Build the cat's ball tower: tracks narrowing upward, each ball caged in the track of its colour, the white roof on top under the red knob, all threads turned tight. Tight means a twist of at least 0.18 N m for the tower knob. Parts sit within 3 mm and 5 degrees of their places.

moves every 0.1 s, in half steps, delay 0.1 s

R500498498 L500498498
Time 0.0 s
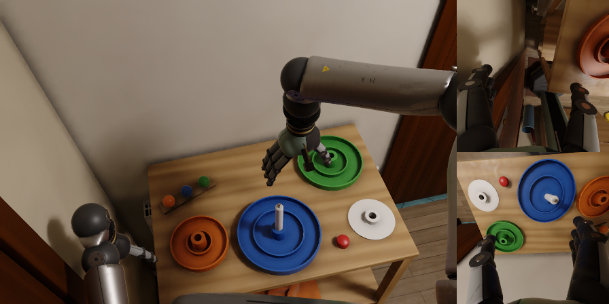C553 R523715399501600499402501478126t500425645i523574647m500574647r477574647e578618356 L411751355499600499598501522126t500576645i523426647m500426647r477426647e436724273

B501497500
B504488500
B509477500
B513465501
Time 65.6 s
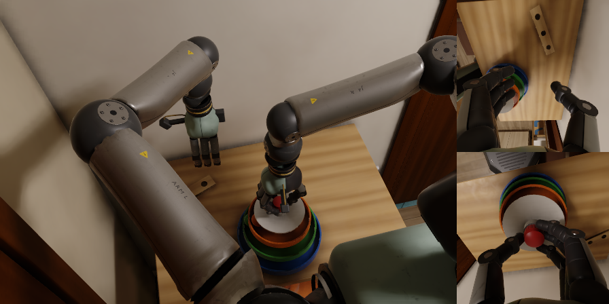C553 R512732385500600500400500502029t500478644i523514645m500525647r477512645e581632390 L467712415500600499492501600062t500540645i523461647m500461647r477462647e447616348

R503500495498616499500e497506501
R503498495500608500500
R502500496500566500500
R504500497500524500500
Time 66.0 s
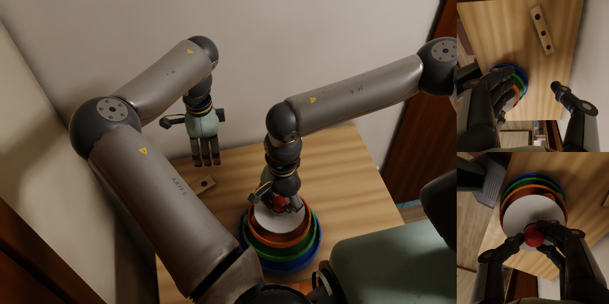C553 R512732385500600500435500576030t500478644i523514645m500525647r477512645e581634390 L467712415500600499492501600062t500540645i523461647m500461647r477462647e447615348

R504498497500504500500
hold
Rt500507498i500501500m500488497
R504498497500496500500t500502499i500501500m500496499
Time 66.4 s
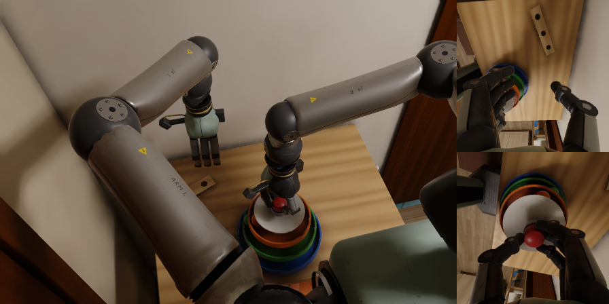C553 R512732385500600500444500583029t500478644i523514645m500525647r477512645e581635391 L467712415500600499492501600062t500540645i523461647m500461647r477462647e447615348

R504500497500494500500t500499500m500501500
Rr500501500
R503498499500488500500t500499500i500501500r500502500
R503498499500450500500t500499500m500501500
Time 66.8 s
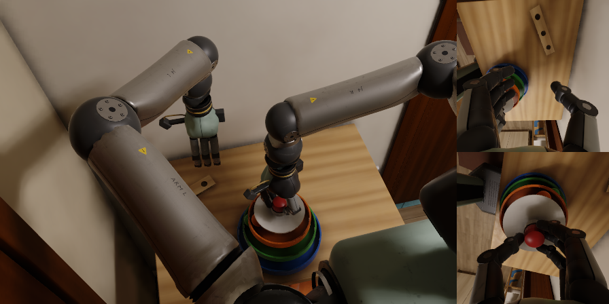C553 R512732385500600500442500581032t500477645i523515645m500527647r477512645e581635391 L467712415500600499492501600062t500540645i523461647m500461647r477462647e447615348

R503498499500412500500t500497500i500503500m500503500r500504500
R503498499500394500500t500492500i500510501m500506500r500510501e490468492
R503498499500390500500t500490500i500514501m500507499r500516501
R503498499502388501500t500493500m500504499r500514501
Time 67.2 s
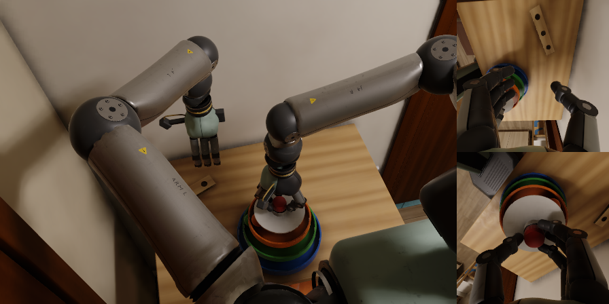C553 R512732385500600500408500538038t500474645i523518645m500530647r477516645e580631390 L467712415500600499492501600062t500540645i523461647m500461647r477462647e447615348

R503498499502390501500t500497500m500500499e488468489
R503498499500390500500m500498500r500505501
R503498499500392500500i500502500
R500498500502390501500m500498500e482468483
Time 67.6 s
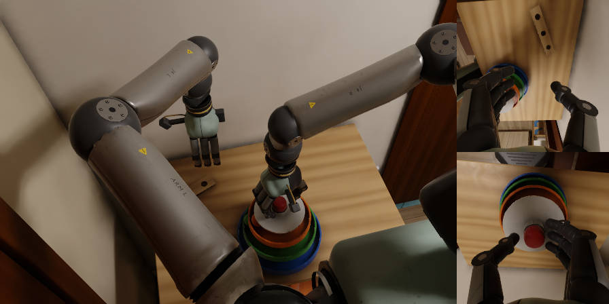C553 R512732385500600500410500457048t500467645i523530646m500533646r477530646e578623387 L467712415500600499492501600062t500540645i523461647m500461647r477462647e447615348

R500498500502390501500e484478487
R501498498502390501500e492492493
R503498499502392501500e496502498
R501498498500392500500e497508501
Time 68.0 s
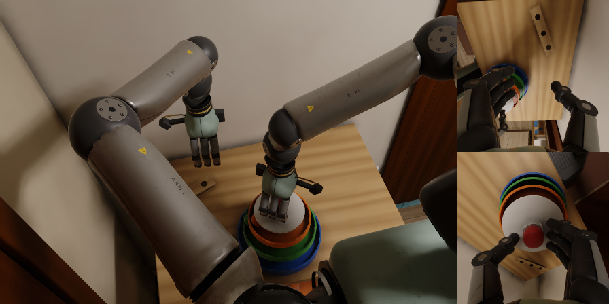C553 R512732385500600500472500404046t500467645i523531646m500531646r477531647e576618385 L467712415500600499492501600062t500540645i523461647m500461647r477462647e447615348

R501498498500390500500e499508502
R501498498502390501500e495500497
R502498496503390499500e495500497
R501498494503388499500e496506500
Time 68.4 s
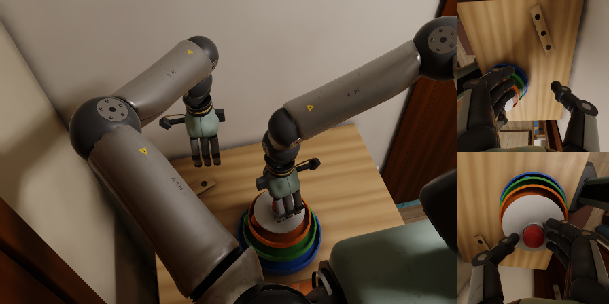C553 R512732386500600500551500414046t500467645i523531646m500531646r477531647e575618385 L467712415500600499492501600062t500540645i523461647m500461647r477462647e447615348

R501498494502392501500e497506501
R504498497500392500500e498502499
R504498497500390500500e498502499
R502498496502392501500e498500499
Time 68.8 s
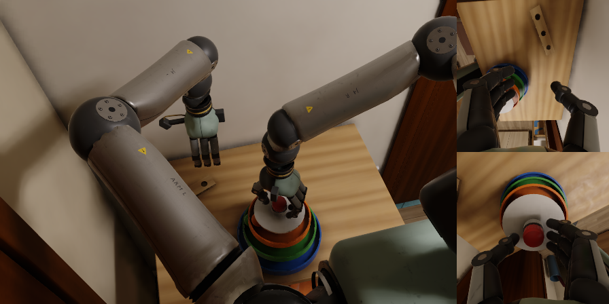C553 R512732385500600500598500481046t500467645i523531646m500531646r477531647e575619385 L467712415500600499492501600062t500540645i523461647m500461647r477462647e447615348

R504498497502392501500e498500499
R505500496502390501500e498500499
R505498496500390500500e498500499
R504498497500392500500e499506502
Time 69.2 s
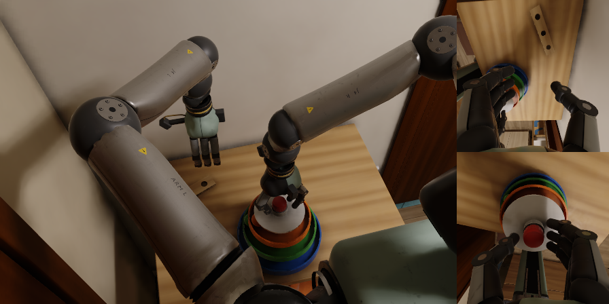C553 R512732385500600500581500559046t500467645i523531646m500531646r477531647e575618385 L467712415500600499492501600062t500540645i523461647m500461647r477462647e447615348

R504498497502392501500
R504498497502390501500
R505498496500398500500
R504498497500436500500
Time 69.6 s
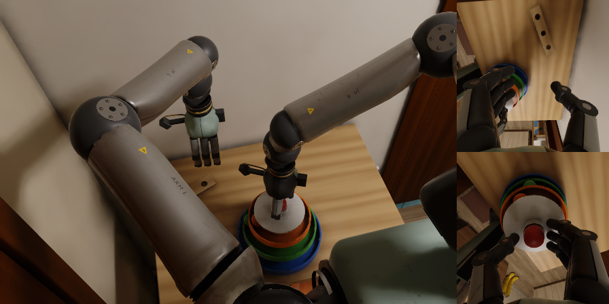C553 R512732385500600500511500599046t500467645i523531646m500531646r477531647e574615383 L467712415500600499492501600062t500540645i523461647m500461647r477462647e447615348

R504498497500476500500
hold
hold
R504498502502504501500t500501500i500499500m500499500r500498500
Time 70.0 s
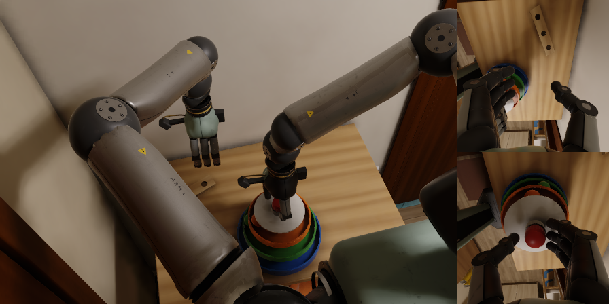C553 R512732384500600500482500598046t500467645i523531646m500531646r477531647e573612381 L467712415500600499492501600062t500540645i523461647m500461647r477462647e447615348

R503500504502506501500t500505500i500495500m500495500r500494500
R504500502500506500500t500508500i500492500m500492500r500491500
R503498499500506500500t500511500i500490500m500489500r500489500
R504498497500510500500t500503500i500500501m500499500r500499500
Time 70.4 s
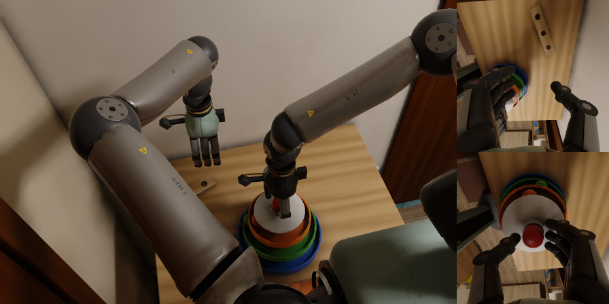C553 R512732385500600500485500599039t500471645i523527646m500527646r477526647e573613382 L467712415500600499492501600062t500540645i523461647m500461647r477462647e447615348

R504498497500520500500t500504499i500499500m500498499r500498499
R503498499500558500500t500507497i500498499m500496498r500497498
R501498498500596500500t500511496i500495498m500493498r500495498
R500498500499612502500t500510497
